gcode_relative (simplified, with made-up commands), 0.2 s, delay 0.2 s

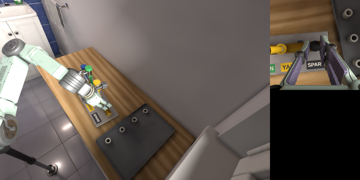R 628 -49 103, 45 -6 -89, -13 -99 1, 22. Base. Camera 460 -422 688, 46 47 -75, 78 -62 10

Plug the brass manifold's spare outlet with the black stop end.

G91 G1 X-0.6 Y-0.3 Z1.5 A0.0 B0.0 C0.0 S0.5
